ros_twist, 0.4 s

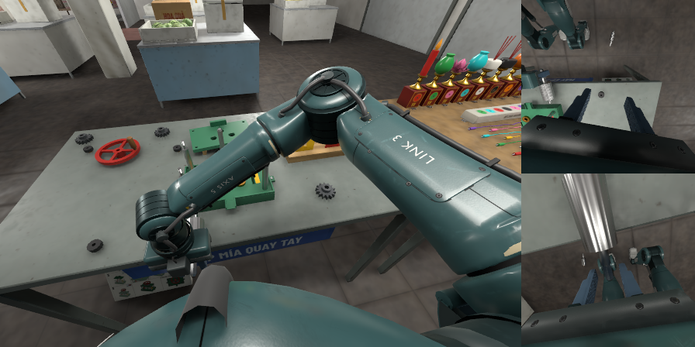R 306 99 833, -1 0 -100, 1 -100 0, 39. L 302 382 1076, -1 1 -100, 23 97 1, 60. Base. Head -12 45. Camera 109 -16 1301, 70 -14 -70, -20 -98 0

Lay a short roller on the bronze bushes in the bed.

right_twist: {linear: {x: -0.001, y: 0.000, z: -0.010}, angular: {x: 0.00, y: -0.02, z: 0.00}}
right_gripper: {position: 0.000}
left_twist: {linear: {x: 0.000, y: 0.000, z: 0.000}, angular: {x: 0.00, y: 0.00, z: 0.00}}
left_gripper: {position: 0.060}
cmd_vel: {linear: {x: 0.000, y: 0.000}, angular: {z: 0.000}}
head: {pan: 0.00, tilt: 0.00}
